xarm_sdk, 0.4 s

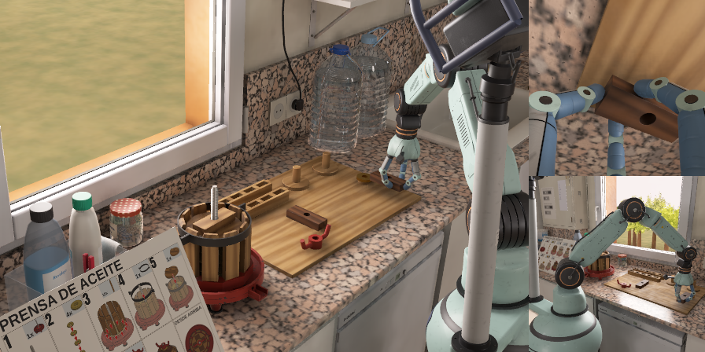R 416 -359 58, 0 -1 -100, 99 -13 0, 37, tips 0 -23 145, 26 14 146, -24 13 146. Base. Camera -494 1439 1060, 55 -70 -45, -77 -63 4
arm.set_servo_cartesian([415.9, -359.1, 57.5, 179.9, 0.4, 82.2])
arm.set_gripper_position(222)
arm.move_thumb(0.0, -22.5, 145.0)
arm.move_index(26.1, 14.0, 145.9)
arm.move_middle(-24.5, 12.7, 146.2)
base.move(0.0, 0.0, 0.0)

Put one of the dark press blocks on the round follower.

arm.set_servo_cartesian([425.1, -269.4, 99.0, 179.9, 0.3, 82.6])
arm.set_gripper_position(133)
arm.move_thumb(0.0, -15.3, 142.1)
arm.move_index(8.1, 8.0, 138.9)
arm.move_middle(-5.4, 6.7, 138.1)
base.move(0.0, 0.2, 0.0)
